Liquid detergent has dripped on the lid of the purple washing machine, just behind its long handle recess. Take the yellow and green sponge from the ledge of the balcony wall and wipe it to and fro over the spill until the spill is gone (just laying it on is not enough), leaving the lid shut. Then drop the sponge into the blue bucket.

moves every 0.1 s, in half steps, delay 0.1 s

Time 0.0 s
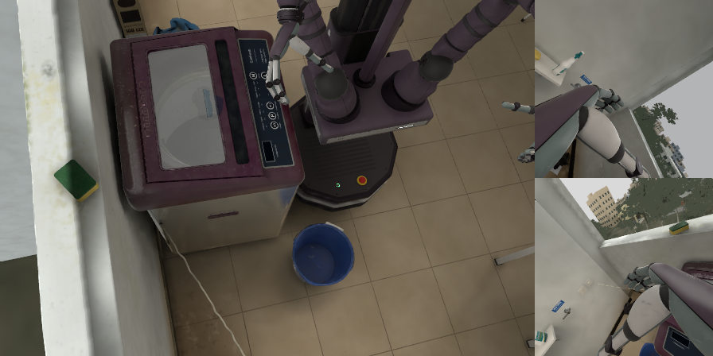C570 R540751401558545432420517442114t515476637i521609641m504609641r487610636l472611618e539793516 L669753377403490477477501597114t515524637i521391641m504391641r487390636l472389618e704773503

hold
R500496500 L500496500
R500488500e500488500 L500488500e500488500
R500474500e500474500 L500474500e500474500
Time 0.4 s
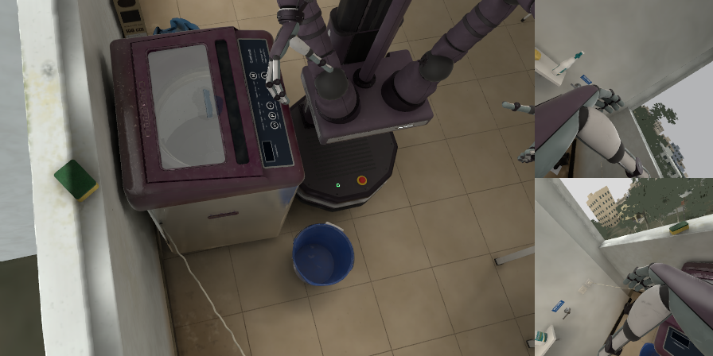C570 R540751401558545432420517442114t515476637i521609641m504609641r487610636l472611618e539793516 L669753377403490477477501597114t515524637i521391641m504391641r487390636l472389618e704773503

R500460500e500458502 L500460500e500458500
R500446500e500446500 L502446500e500448500
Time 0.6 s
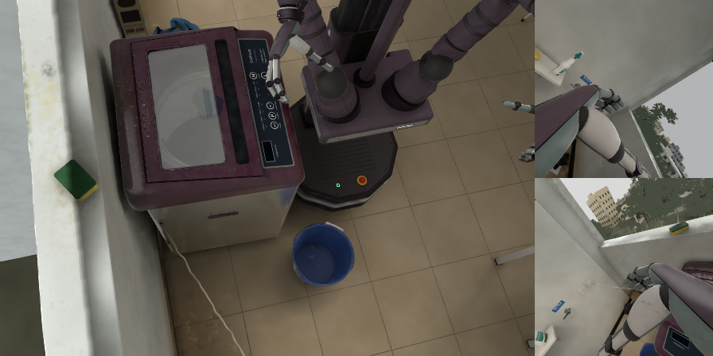C570 R540749401558545432420517443114t515476637i521609641m504609641r487610636l472611618e539792515 L669752377403490477477501597114t515524637i521391641m504391641r487390636l472389618e704772503

R500434500e500438494 L502434500e500442498
R500430500e500436494 L502430500e500440498
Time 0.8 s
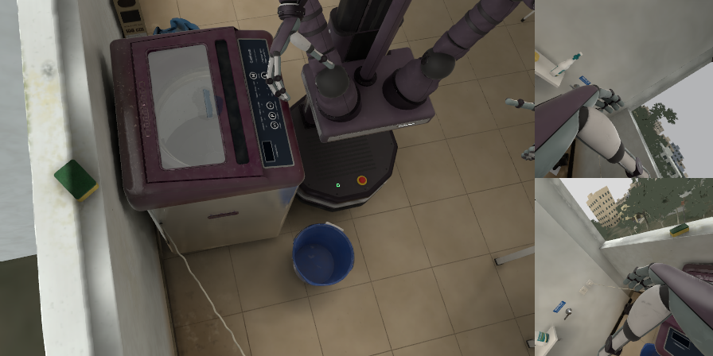C570 R540746401558545432420517443114t515476637i521609641m504609641r487610636l472611618e539788516 L669748377403490477477501597114t515524637i521391641m504391641r487390636l472389618e704768503

R502430500e500434494 L500430500e500440498
R502434500e500436496 L500434500e500440500
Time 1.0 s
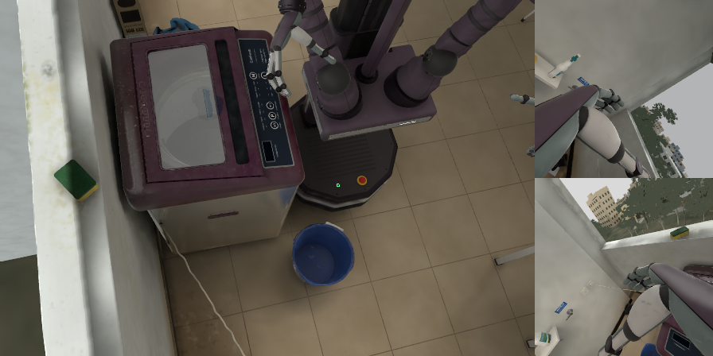C570 R540740401558545432420517443114t515476637i521609641m504609641r487610636l472611618e539783515 L669743377403490477477501597114t515524637i521391641m504391641r487390636l472389618e704763503

R502438500e500440500 L500440500e500440500
R500440500e500440500 L500440500e500440500
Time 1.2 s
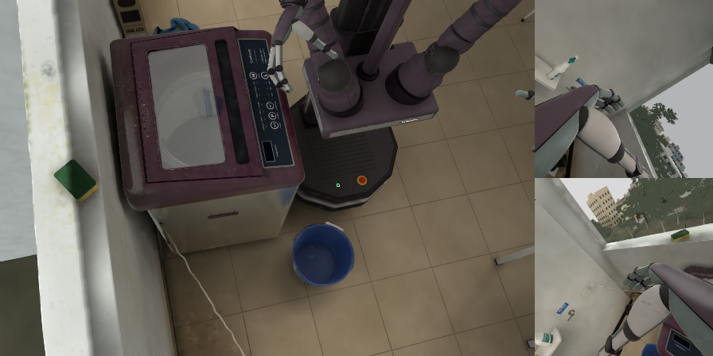C570 R540735401558545432420517443114t515476637i521609641m504609641r487610636l472611618e539778515 L669738377403490477477501597114t515524637i521391641m504391641r487390636l472389618e704759503

R500440500e500440500 L500440500e500440500
R500440500e500440500 L500440500e500440500
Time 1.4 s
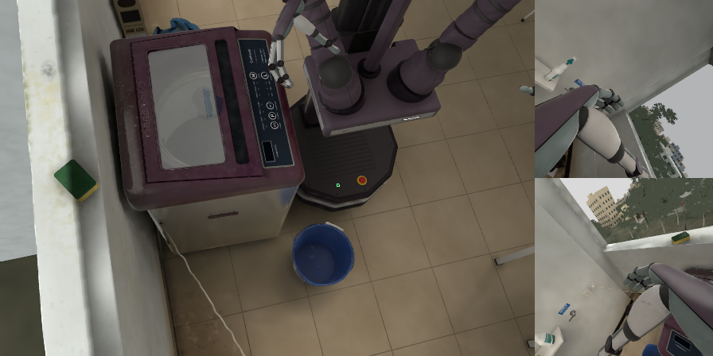C570 R540730401558545432420517443114t515476637i521609641m504609641r487610636l472611618e539773515 L669733377403490477477501597114t515524637i521391641m504391641r487390636l472389618e704754503

R500440500e500440500 L500440500e500440500
R500440500e500440500 L500440500e500440500
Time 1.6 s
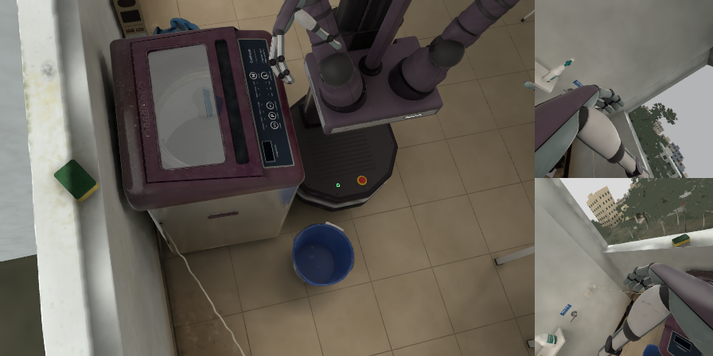C570 R540726401558545432420517443114t515476637i521609641m504609641r487610636l472611618e539769515 L669728377403490477477501597114t515524637i521391641m504391641r487390636l472389618e704750503

R500442500e500440502 L500442500e500440500
R500442500e500440502 L500440500e500440500
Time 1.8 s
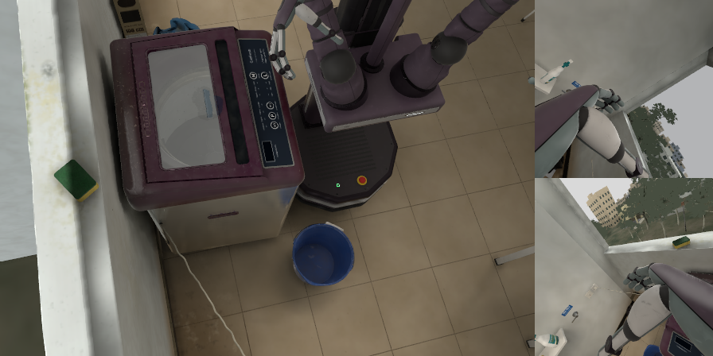C570 R540721401558545432420517443114t515476637i521609641m504609641r487610636l472611618e539764515 L669724377403490477477501597114t515524637i521391641m504391641r487390636l472389618e704745503

R500440500e500440500 L502440500e500440500
R500440500e500440500 L502440498e500440500
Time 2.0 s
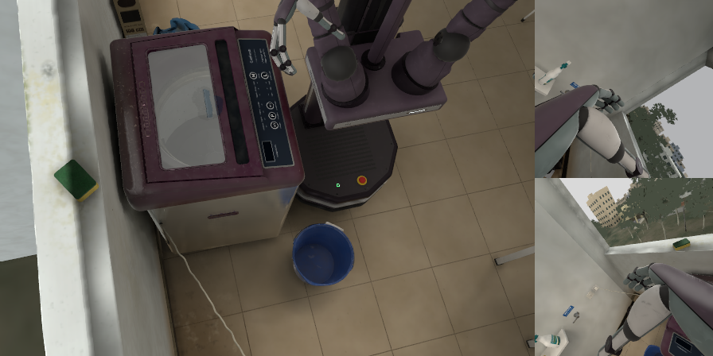C570 R540717401558545432420517443114t515476637i521609641m504609641r487610636l472611618e539760515 L668719377403490477477501597114t515524637i521391641m504391641r487390636l472389618e704740503

R502440500e500440500 L502440498e500440500
R502446498e500444504 L500446498e500440500
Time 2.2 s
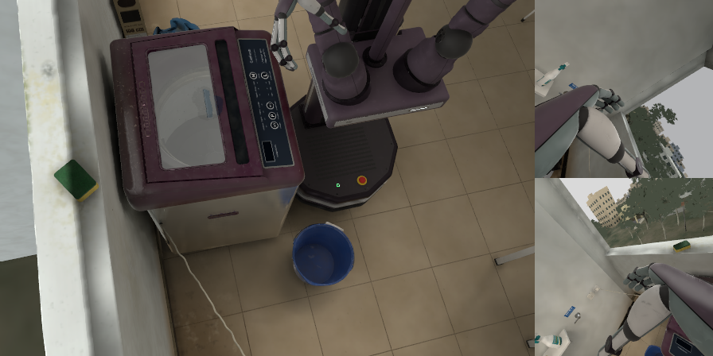C570 R540712401558545432420517443114t515476637i521609641m504609641r487610636l472611618e539755515 L669715377403490477477501597114t515524637i521391641m504391641r487390636l472389618e704736503

R502456498e500450508 L500456500e500444502
R500470500e498466506 L500472500e500460502
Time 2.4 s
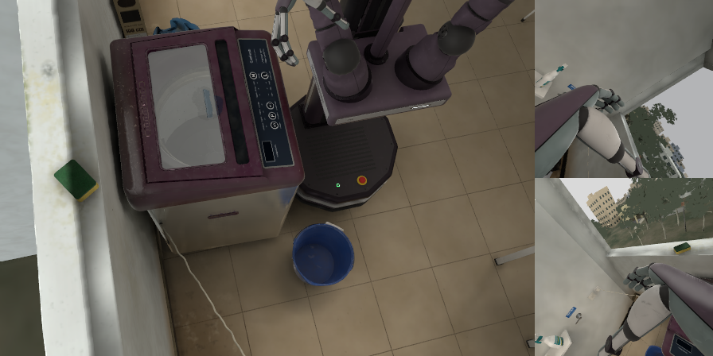C570 R540708401558545432420517443114t515476637i521609641m504609641r487610636l472611618e539751515 L669710377403490477477501597114t515524637i521391641m504391641r487390636l472389618e704731503

hold
hold
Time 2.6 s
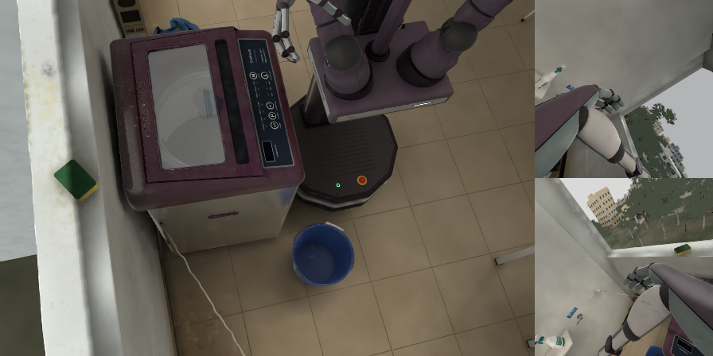C570 R540705401558545432420517443114t515476637i521609641m504609641r487610636l472611618e539747516 L669707377403490477477501597114t515524637i521391641m504391641r487390636l472389618e704727503

hold
hold
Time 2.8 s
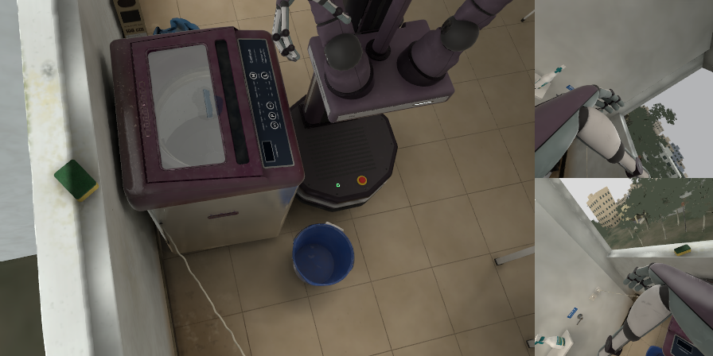C570 R540704401558545432420517443114t515476637i521609641m504609641r487610636l472611618e539747516 L669707377403490477477501597114t515524637i521391641m504391641r487390636l472389618e704726503

R474514488504506500500
R444530479506512500500
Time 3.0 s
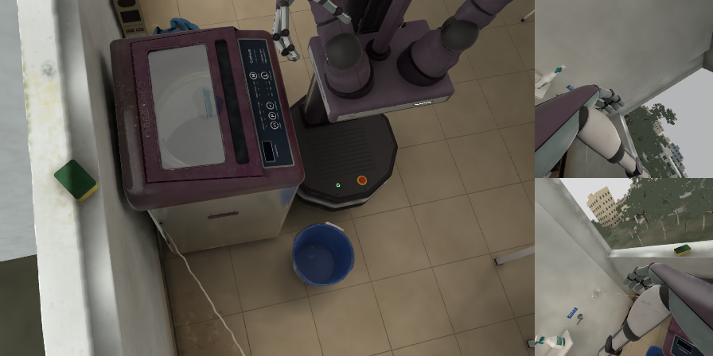C570 R540704401558545432420517443114t515476637i521609641m504609641r487610636l472611618e539746516 L669707377403490477477501597114t515524637i521391641m504391641r487390636l472389618e704726503

R412546467510518500500
R391556464512520500500
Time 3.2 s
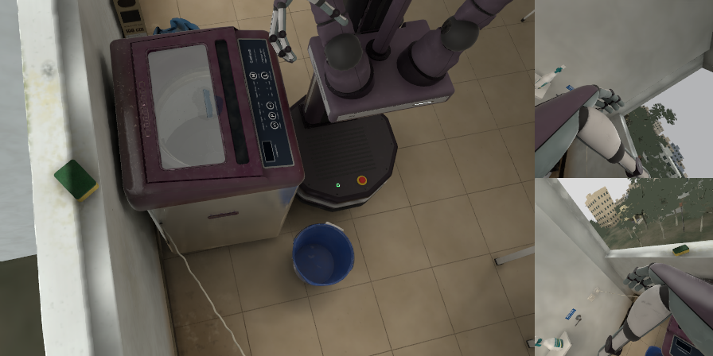C570 R537706400557545431419517445114t515476637i521609641m504609641r487610636l472611618e539746515 L669707377403490477477501597114t515524637i521391641m504391641r487390636l472389618e704726503

R381560460514522500500e498484478
R377562460516524502500e498480472
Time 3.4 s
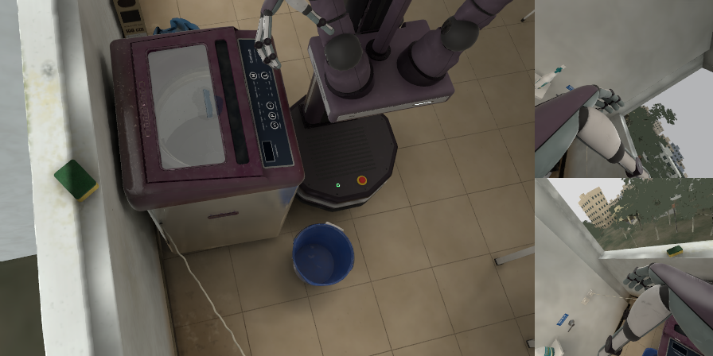C570 R529710397553547430416519449114t515476637i521609641m504609641r487610636l472611618e540745515 L669707377403490477477501597114t515524637i521391641m504391641r487390636l472389618e704726503

R375562460516526502500e497476464
R375562460518528502500e499472460
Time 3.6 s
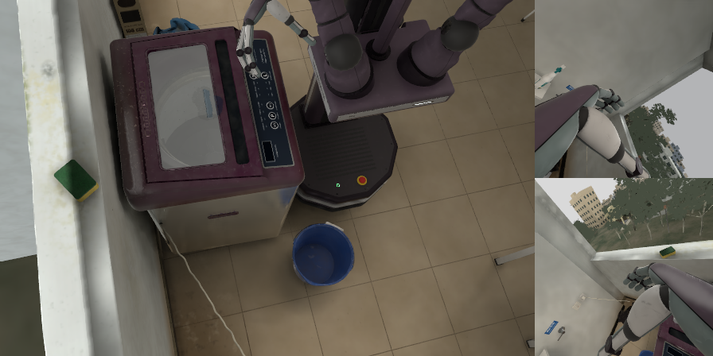C570 R519715394549550429413521455114t515476637i521609641m504609641r487610636l472611618e539744513 L669707377403490477477501597114t515524637i521391641m504391641r487390636l472389618e704726503

R375562460518528502500
R373562462518528504500
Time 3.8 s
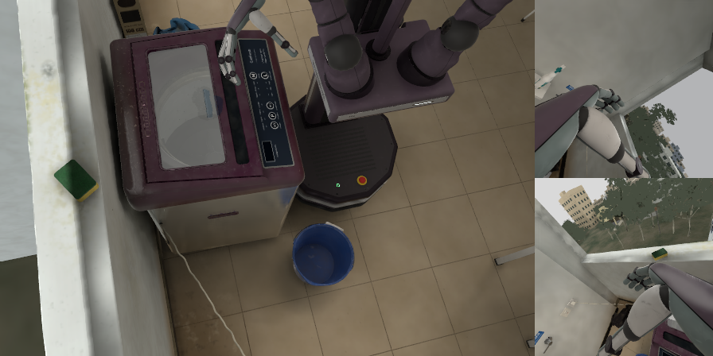C570 R509720390544554428410523462114t515476637i521609641m504609641r487610636l472611618e539742510 L668707377403490477477501597114t515524637i521391641m504391641r487390636l472389618e704726503

R373562462518528504500
R373562464518530506500
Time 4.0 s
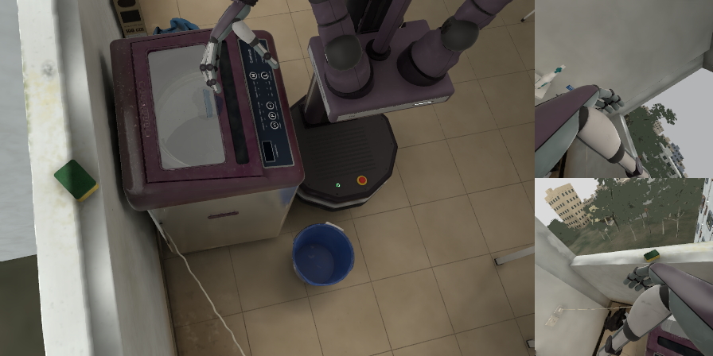C570 R499725387539557428408524469114t515476637i521609641m504609641r487610636l472611618e539739506 L668707376403490477477501597114t515524637i521391641m504391641r487390636l472389618e704726503

R373562464520532506500e499466424
R373562464520532506500
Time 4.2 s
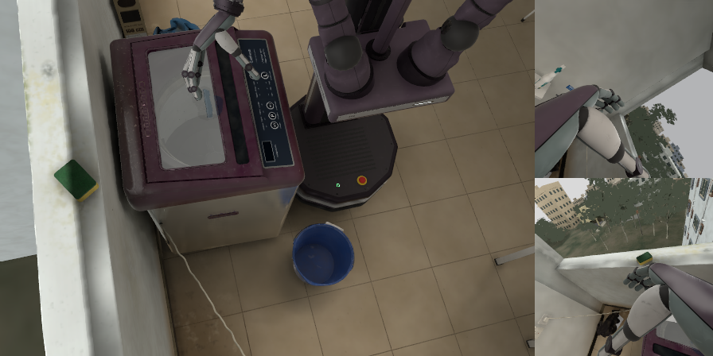C570 R489730384533561428406524477114t515476637i521609641m504609641r487610636l472611618e539737501 L668707376403490477477501597114t515524637i521391641m504391641r487390636l472389618e704726503

R375560464520534506500
R375560464518534508500
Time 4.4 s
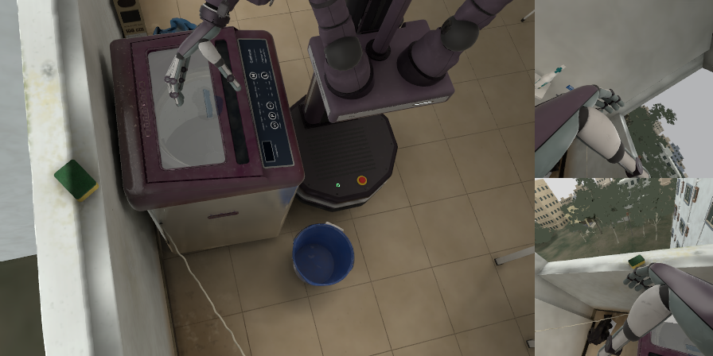C570 R479735382526566429404524486114t515476637i521609641m504609641r487610636l472611618e539734495 L669707376403490477477501597114t515524637i521391641m504391641r487390636l472389618e704726503

R377562466518536510500
R377564466518536512500
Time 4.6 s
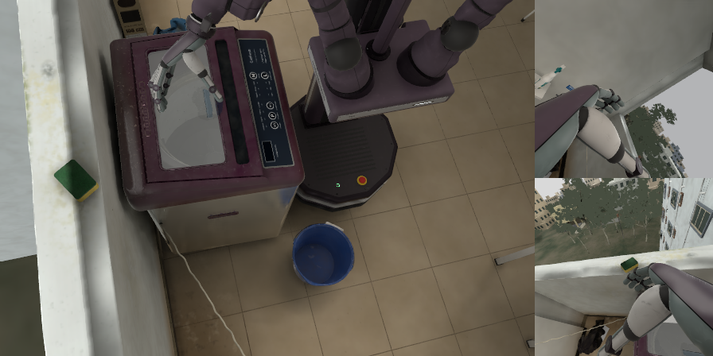C570 R469740379520570431403523496114t515476637i521609641m504609641r487610636l472611618e539732487 L668707376403490477477501597114t515524637i521391641m504391641r487390636l472389618e704726503

R377566464518538514500
R379568462516538516500
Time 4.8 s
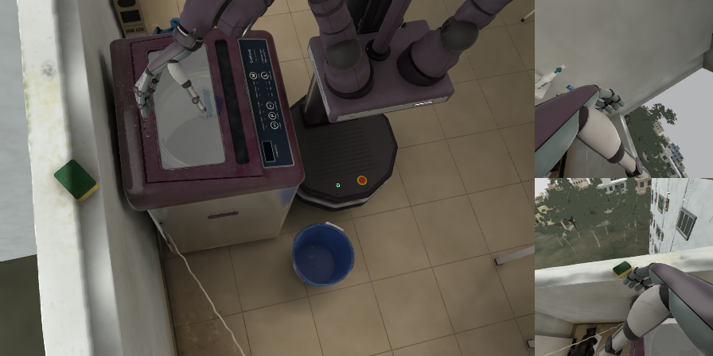C570 R459745376512573433402521506114t515476637i521609641m504609641r487610636l472611618e539729479 L668707376403490477477501597114t515524637i521391641m504391641r487390636l472389618e704726503

R381568462516540518500
R381570462514540522500
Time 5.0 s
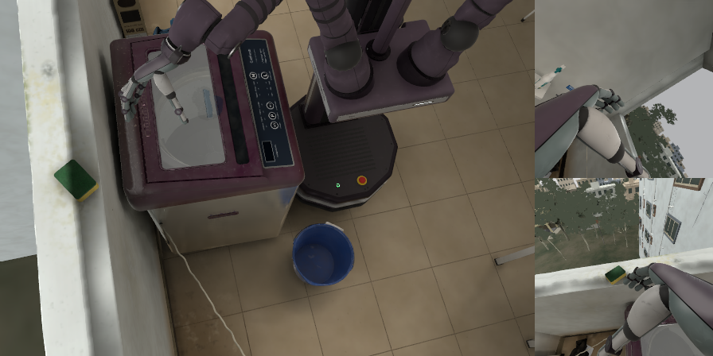C570 R449751373503577436403517516114t515476637i521609641m504609641r487610636l472611618e540728468 L668707376403490477477501597114t515524637i521391641m504391641r487390636l472389618e704726503

R383570462514542524500
R385574460514542526500
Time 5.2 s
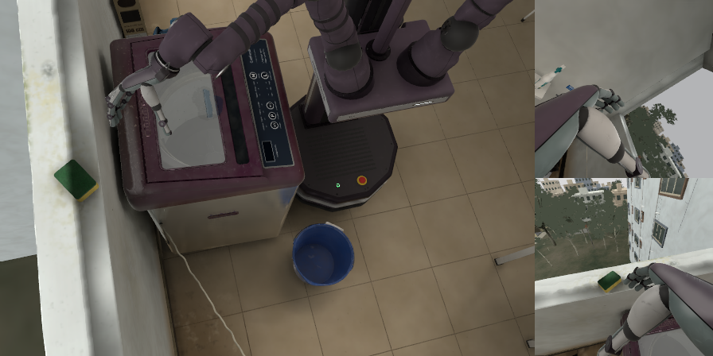C570 R440757371493579439404512526114t515476637i521609641m504609641r487610636l472611618e542727455 L668707376403490477477501597114t515524637i521391641m504391641r487390636l472389618e704726503

R387576460514540528500
R391578460512538528500
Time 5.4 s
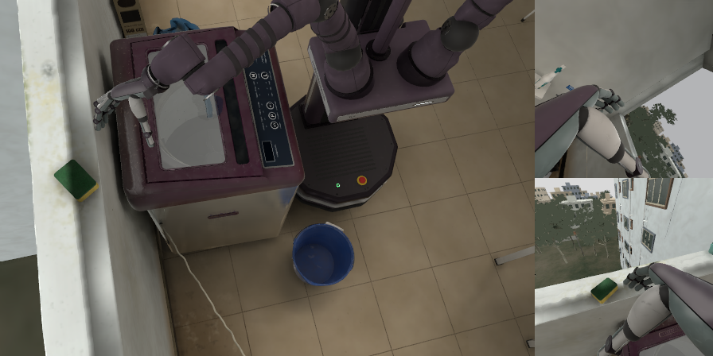C570 R431762368482581444407504537114t515476637i521609641m504609641r487610636l472611618e543730441 L668707376403490477477501597114t515524637i521391641m504391641r487390636l472389618e704726503

R401574461510534528500
R417564465508530524500
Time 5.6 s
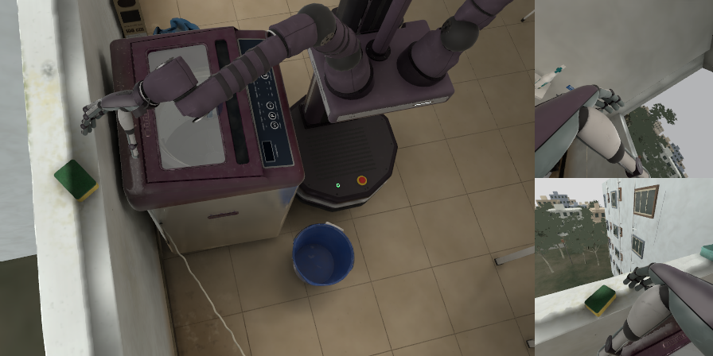C570 R421768365471581450411496546114t515476637i521609641m504609641r487610636l472611618e542735428 L668707376403490477477501597114t515524637i521391641m504391641r487390636l472389618e704726503

R444546477506522518500
hold
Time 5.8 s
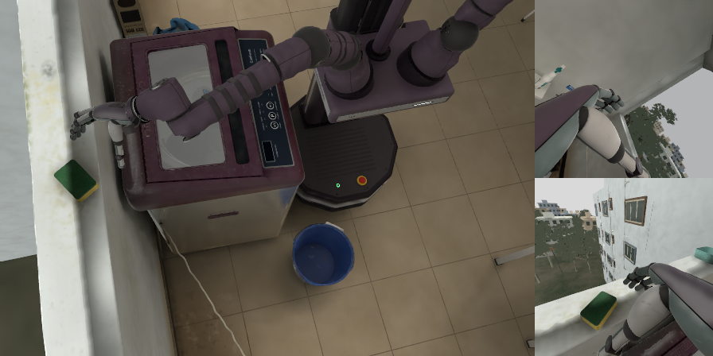C570 R414773362461580455416489553114t515476637i521609641m504609641r487610636l472611618e540743418 L668707376403490477477501597114t515524637i521391641m504391641r487390636l472389618e704726503

hold
hold
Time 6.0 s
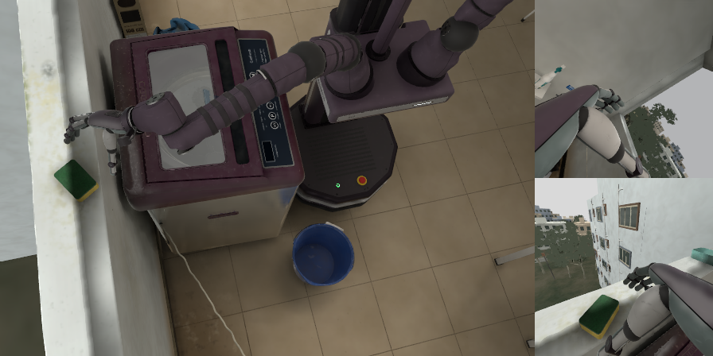C570 R410776360456579458419485557114t515476637i521609641m504609641r487610636l472611618e539747413 L668707376403490477477501597114t515524637i521391641m504391641r487390636l472389618e704726503

hold
hold
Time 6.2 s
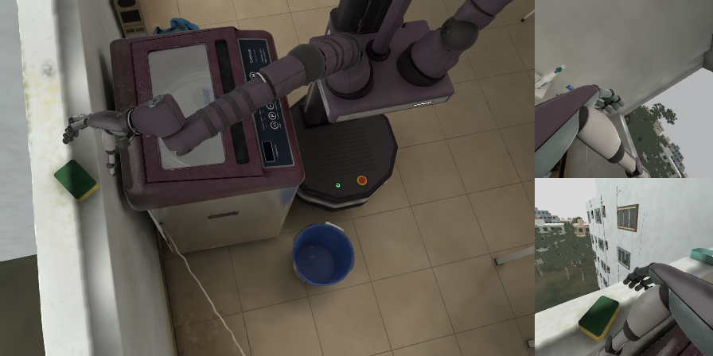C570 R409777361455579458420485557114t515476637i521609641m504609641r487610636l472611618e538748413 L668707376403490477477501597114t515524637i521391641m504391641r487390636l472389618e704726503

hold
hold
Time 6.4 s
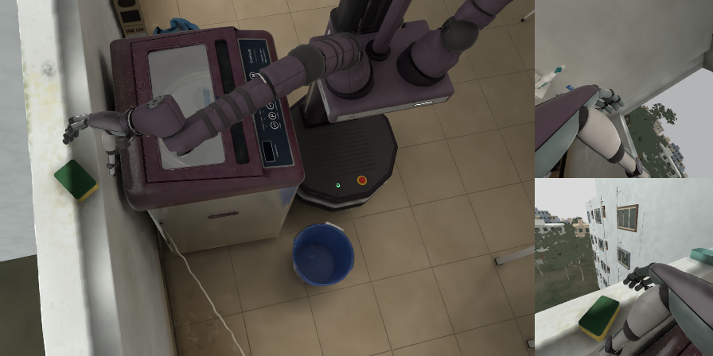C570 R409777360455579458420485557114t515476637i521609641m504609641r487610636l472611618e538748412 L668707376403490477477501597114t515524637i521391641m504391641r487390636l472389618e704726503

R502494504
R504494506
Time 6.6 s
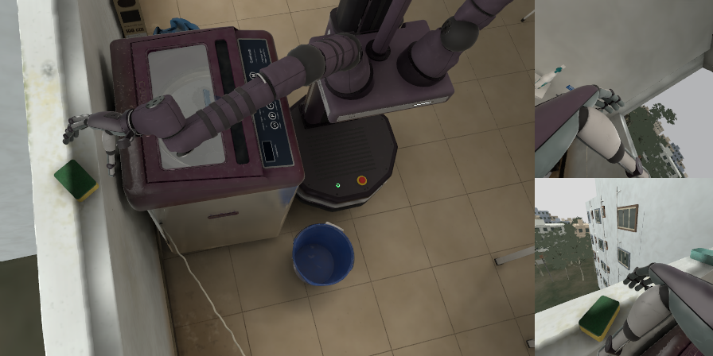C570 R409777360455579458420485558114t515476637i521609641m504609641r487610636l472611618e538748412 L668707376403490477477501597114t515524637i521391641m504391641r487390636l472389618e704726503

hold
hold
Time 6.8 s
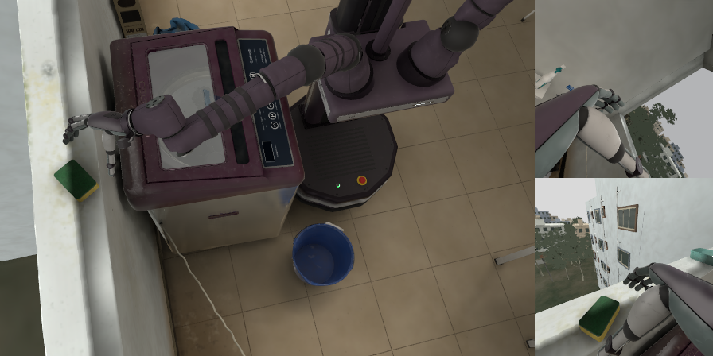C570 R409777360455579458420485558114t515476637i521609641m504609641r487610636l472611618e538748412 L668707376403490477477501597114t515524637i521391641m504391641r487390636l472389618e704726503

R502496504
hold
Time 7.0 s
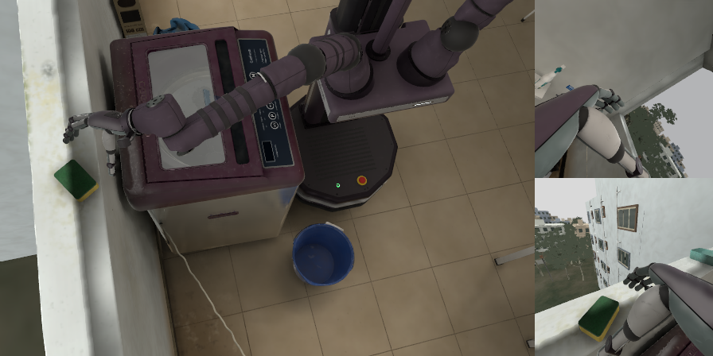C570 R410776361455579458420485558114t515476637i521609641m504609641r487610636l472611618e539748413 L668707376403490477477501597114t515524637i521391641m504391641r487390636l472389618e704726503

hold
R480510484t500503501i500497500m500496500r500496500l500497501
